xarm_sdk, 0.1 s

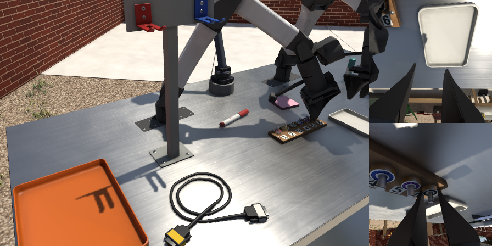R 353 82 826, 33 41 -85, -79 61 -1, 21. L 427 160 905, 24 -10 -96, 35 94 -1, 42. Camera 765 -709 1276, -70 49 -52, 57 82 0
right.set_servo_cartesian([353.0, 81.8, 826.1, -179.3, 31.9, -127.1])
right.set_gripper_position(238)
left.set_servo_cartesian([426.5, 159.8, 905.5, -179.5, 15.2, 159.5])
left.set_gripper_position(474)

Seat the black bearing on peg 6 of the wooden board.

right.set_servo_cartesian([353.3, 81.8, 825.7, -179.3, 32.0, -127.1])
right.set_gripper_position(408)
left.set_servo_cartesian([426.4, 159.8, 905.4, -179.5, 15.2, 159.5])
left.set_gripper_position(472)
